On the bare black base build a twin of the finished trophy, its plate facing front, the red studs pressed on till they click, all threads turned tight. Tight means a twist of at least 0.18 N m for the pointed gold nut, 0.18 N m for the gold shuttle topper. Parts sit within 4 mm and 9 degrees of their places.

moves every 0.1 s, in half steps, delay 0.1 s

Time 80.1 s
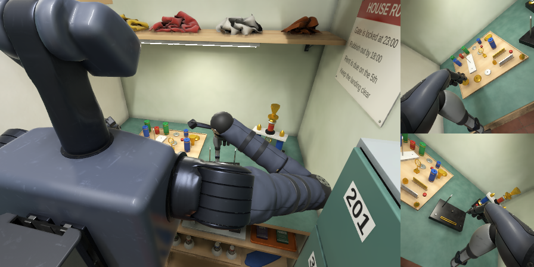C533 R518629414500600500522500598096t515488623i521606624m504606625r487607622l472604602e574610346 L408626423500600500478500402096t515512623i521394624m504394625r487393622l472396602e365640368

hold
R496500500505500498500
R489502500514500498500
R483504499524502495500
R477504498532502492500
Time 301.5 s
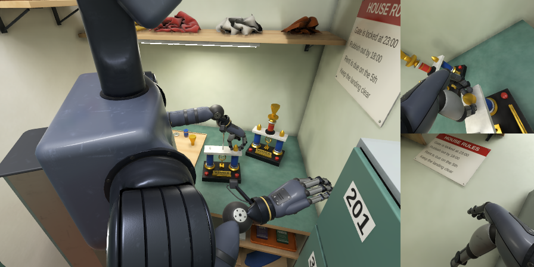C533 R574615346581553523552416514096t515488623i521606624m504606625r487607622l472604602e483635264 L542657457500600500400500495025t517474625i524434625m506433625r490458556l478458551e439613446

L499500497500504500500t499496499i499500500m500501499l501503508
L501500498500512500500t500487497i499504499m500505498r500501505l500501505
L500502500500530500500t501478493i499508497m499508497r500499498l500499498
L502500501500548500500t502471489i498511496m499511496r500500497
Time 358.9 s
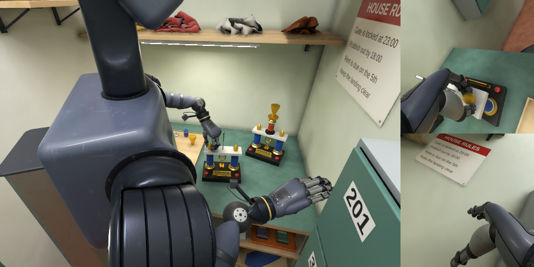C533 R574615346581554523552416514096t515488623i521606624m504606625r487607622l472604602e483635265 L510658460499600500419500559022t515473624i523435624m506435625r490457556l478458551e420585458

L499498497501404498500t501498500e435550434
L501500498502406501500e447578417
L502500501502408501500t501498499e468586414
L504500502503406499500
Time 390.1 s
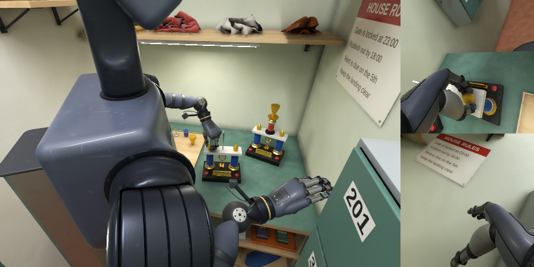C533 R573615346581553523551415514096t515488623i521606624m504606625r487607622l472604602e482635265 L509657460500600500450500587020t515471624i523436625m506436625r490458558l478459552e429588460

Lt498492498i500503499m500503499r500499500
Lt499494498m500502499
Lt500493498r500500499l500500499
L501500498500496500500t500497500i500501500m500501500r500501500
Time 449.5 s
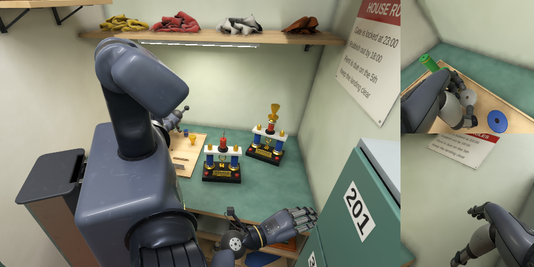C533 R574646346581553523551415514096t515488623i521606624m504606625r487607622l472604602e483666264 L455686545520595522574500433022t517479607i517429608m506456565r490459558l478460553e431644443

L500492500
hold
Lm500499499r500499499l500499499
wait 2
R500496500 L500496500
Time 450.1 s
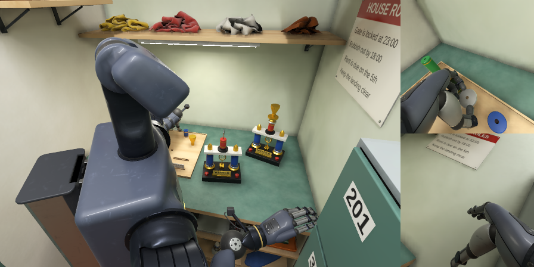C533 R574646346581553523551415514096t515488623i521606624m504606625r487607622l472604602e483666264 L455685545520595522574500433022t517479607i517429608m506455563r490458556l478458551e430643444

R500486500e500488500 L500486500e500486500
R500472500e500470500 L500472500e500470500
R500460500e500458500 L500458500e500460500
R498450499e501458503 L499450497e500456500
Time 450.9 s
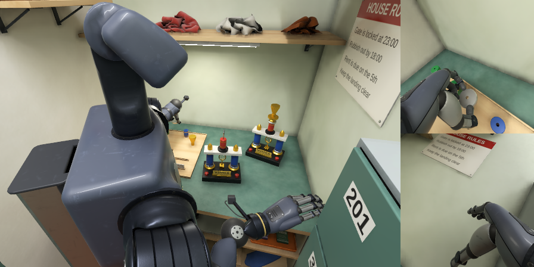C533 R574629346581554523552416514096t515488623i521606624m504606625r487607622l472604602e483652265 L455669545520595522574500433022t517479607i517429608m506455563r490458556l478458551e430628444

R500460500e500458500 L500460500e502458501
R500458500e500458500 L500458500e500458500
R500458500e500458500 L500458500e500458500
R500460500e500458500 L500458500e500458500
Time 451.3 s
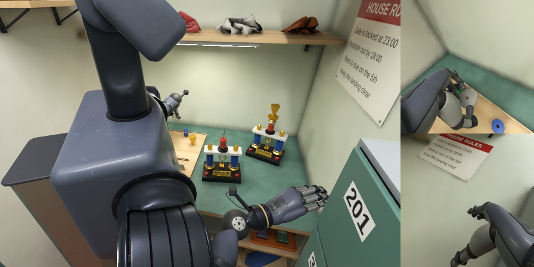C533 R574620346581553523552415514096t515488623i521606624m504606625r487607622l472604602e483643265 L455660545520595522574500433022t517479607i517429608m506455563r490458556l478458551e430619444

R500464500e499458497 L500462500e500460500
R500474500e495460496 L501474498e503464499
L501490498
R501498498
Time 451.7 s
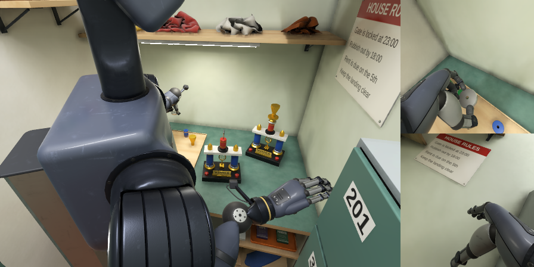C533 R573615346581553523551415514096t515488623i521606624m504606625r487607622l472604602e483635265 L455654545520595522574500433022t517479607i517429608m506455563r490458556l478458551e430612444

hold
hold
hold
L502474495500502500500
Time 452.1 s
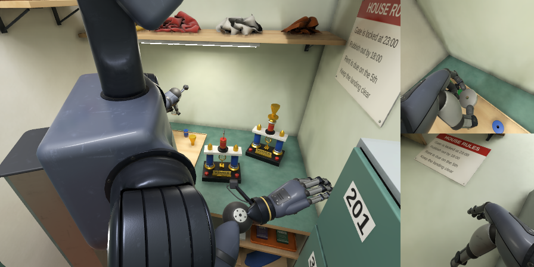C533 R574615346581553523552416514096t515488623i521606624m504606625r487607622l472604602e483635264 L455654545520595522574500433022t517479607i517429608m506455563r490458556l478458551e430612444

L510452487500506500500
L525452468500518500500
L541466448500528500500
L549476439500534500500e466510469
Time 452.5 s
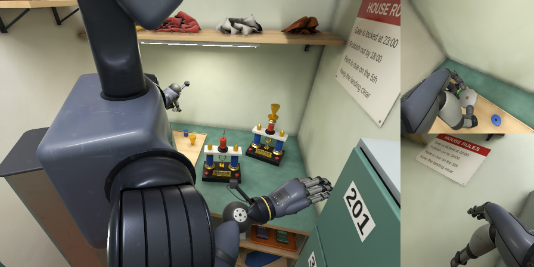C533 R574615346581553523551415514096t515488623i521606624m504606625r487607622l472604602e483635264 L460645539522595520566500425022t517479607i517429608m506455563r490458556l478458551e426613440

L553482436498536499500
L553486436498538499500
L553486436498538499500
L553486436500536500500
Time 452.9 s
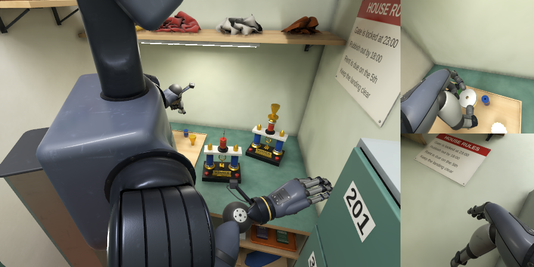C533 R574615346581553523551415514096t515488623i521606624m504606625r487607622l472604602e483635265 L472642525527596513543500410022t517479607i517429608m506455563r490458556l478458551e420615434

L553486434500536500500e476498480
L553484434499538497500e476494485
L553486436498536499500e479494488
L552486438498536499500
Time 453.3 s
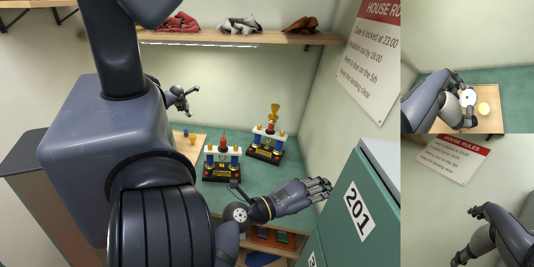C533 R574615346581553523551415514096t515488623i521606624m504606625r487607622l472604602e483635264 L483639510529596505517500401022t517479607i517429608m506455563r490458556l478458551e415614430

L552484438498536499500
R500500500 L553486436498536499500
L553484436501536498500
L553484436501536498500e490488507
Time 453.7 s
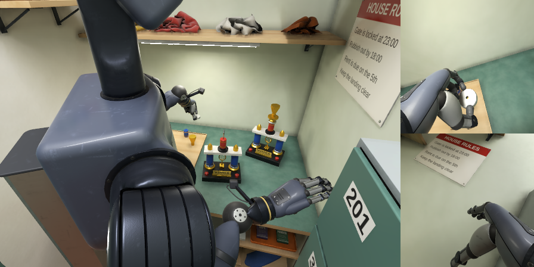C533 R574615346581553523551415514096t515488623i521606624m504606625r487607622l472604602e483635264 L495636496530595497490500401022t517479607i517429608m506455563r490458556l478458551e413614430

L553486436498536499500
L553486436498538499500
L552484438500538500500
L553484436500536500500
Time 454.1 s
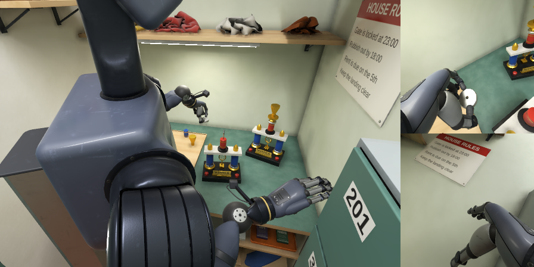C533 R574615346581553523551415514096t515488623i521606624m504606625r487607622l472604602e483635264 L506632482527596489463500407022t517479607i517429608m506455563r490458556l478458551e413611433

L555484437498536499500
L552486438498534499500
L548486442498532499500
L537488455499526497500
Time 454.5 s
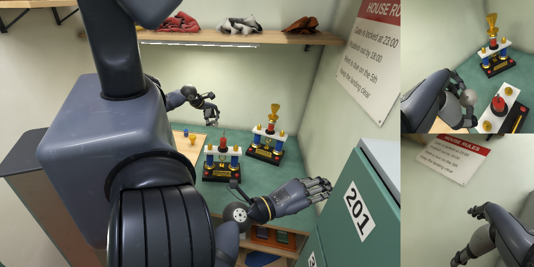C533 R574615346581553523552415514096t515488623i521606624m504606625r487607622l472604602e483635264 L517629468524595482441499420022t517479607i517429608m506455563r490458556l478458551e416609439

L526492470501518498500
L514496482500510500500
L506496492e502492510
hold
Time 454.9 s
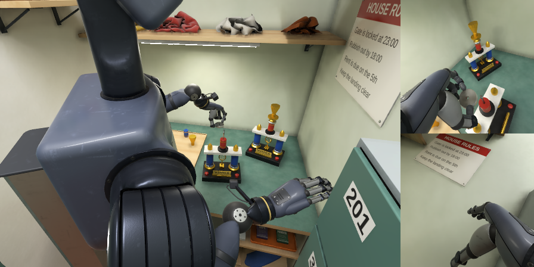C533 R574615346581553523552416514096t515488623i521606624m504606625r487607622l472604602e483635264 L521628463522595480434500425022t517479607i517429608m506455563r490458556l478458551e418608441

hold
L500500500
hold
L503500499
L511502490
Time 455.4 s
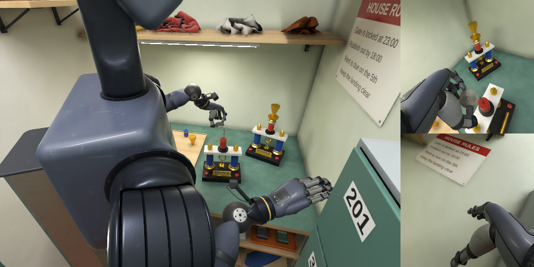C533 R574615346581553523551415514096t515488623i521606624m504606625r487607622l472604602e483635264 L521628463522595480434500425022t517479607i517429608m506455563r490458556l478458551e418607441

L522506481498502499500
L524508480
L521510483500500500500
L512512488
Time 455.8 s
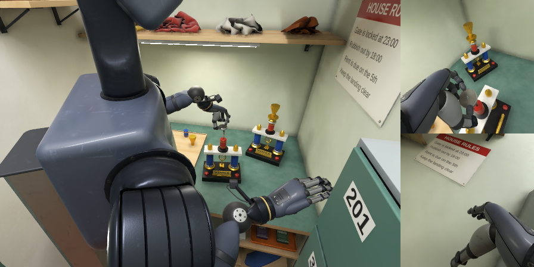C533 R574615346581553523552416514096t515488623i521606624m504606625r487607622l472604602e483635264 L526630459522595479433500426022t517479607i517429608m506455563r490458556l478458551e422609442

L504512495
L500512500
L498510499
hold
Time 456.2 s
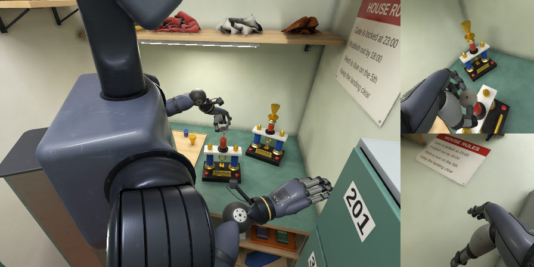C533 R573615346581553523551415514096t515488623i521606624m504606625r487607622l472604602e483635264 L526632459523595479433500426022t517479607i517429608m506455563r490458556l478458551e422610442

hold
hold
L500518500
L500536500
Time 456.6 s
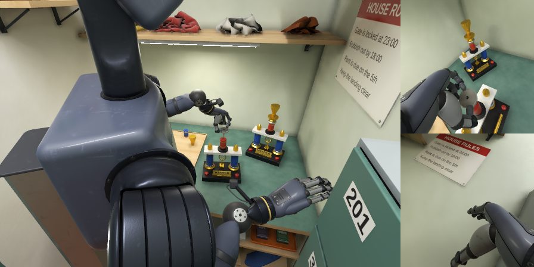C533 R574615346581553523552415514096t515488623i521606624m504606625r487607622l472604602e483635264 L526634459522595479433500426022t517479607i517429608m506455563r490458556l478458551e421610441

L500540500
L500534500
L500526500
L500518500
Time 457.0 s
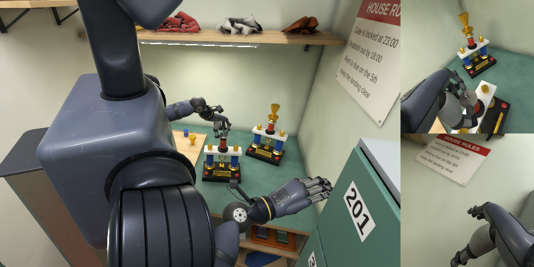C533 R574615346581553523552416514096t515488623i521606624m504606625r487607622l472604602e483635264 L526642459522595479433499426022t517480607i517429608m506455563r490458556l478458551e421612438

L501514498
L500512500
L500508500
hold
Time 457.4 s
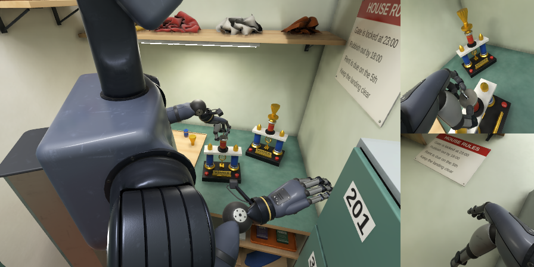C533 R574615346581553523551415514096t515488623i521606624m504606625r487607622l472604602e483635264 L526644459523595479433500426022t517479607i517429608m506455563r490458556l478458551e420613437

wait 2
Lt500496499i501504499
L500500500t500500501i500501500
Lt500502500i500499500
Lt499503500i499497500
Lt499505500i499494500m500500501
Lt499505502i499493502m500501505r500502503l500500503
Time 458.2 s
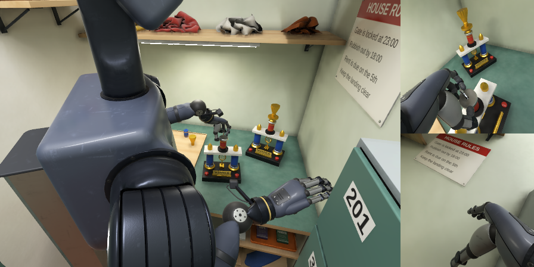C533 R574615346581553523552416514096t515488623i521606624m504606625r487607622l472604602e483635264 L526644459522595479433499426027t516483607i516426608m506455563r490458556l478458551e420613437

Lm500502507r500502506l501502505
Lm500501507r500501505l501503504
Li500499500m500500506r500500503l501502504
Lr500500502l500501504
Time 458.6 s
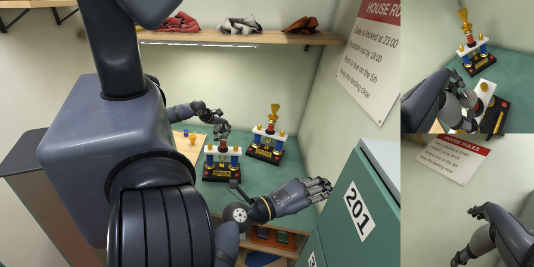C533 R574615346581553523551415514096t515488623i521606624m504606625r487607622l472604602e483635264 L526644459523595479433500426032t516486609i516421610m506457572r490460562l479461556e420613437

Lr500500502l500500503
L500498500m500500501r500500502
Lm500500501r500500502
L500498500r500500502
L500492500
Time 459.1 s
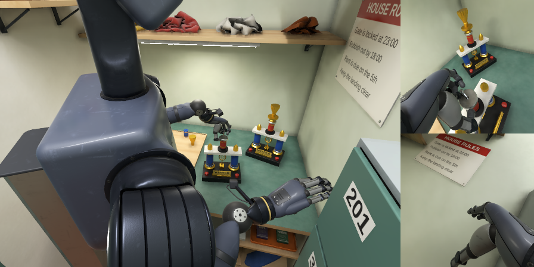C533 R574615346581553523551415514096t515488623i521606624m504606625r487607622l472604602e483635264 L526644459523595479433500426032t516486609i516420610m506457574r490460565l478461559e420613437

L500480500
L500472500
L499472497
L501478498
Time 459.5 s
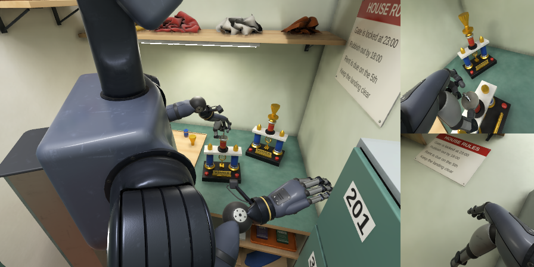C533 R574615346581553523551415514096t515488623i521606624m504606625r487607622l472604602e483635264 L526639459523595479433500426033t516486609i516420610m506457574r490460566l478461559e421612439

hold
hold
hold
Li500499502m500500501
Lt501504507i501493509m499499512
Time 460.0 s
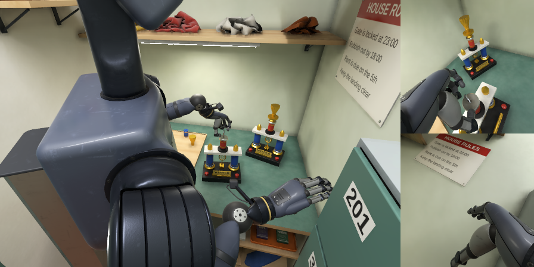C533 R574615346581553523551415514096t515488623i521606624m504606625r487607622l472604602e483635264 L526638459523595479433500426033t516486609i516420610m506457574r490460566l478461559e421612439

Lt502512513i502484514m499490532
Lt498520513i506478511m499462546
Lt498520506i506487505m501441535
Lt499512501i503496501m501450515
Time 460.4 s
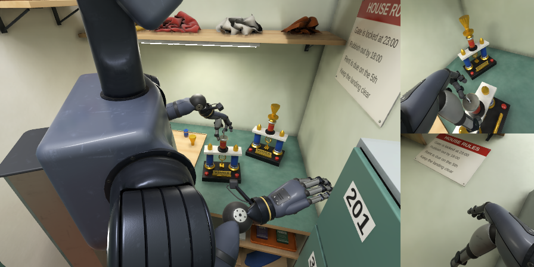C533 R574615346581553523551415514096t515488623i521606624m504606625r487607622l472604602e483635264 L526638459523595479433500426083t515507624i521397625m505420624r490460566l478461559e421612439

Lt500505499i503498499
Lt500502499
hold
Lt500501500
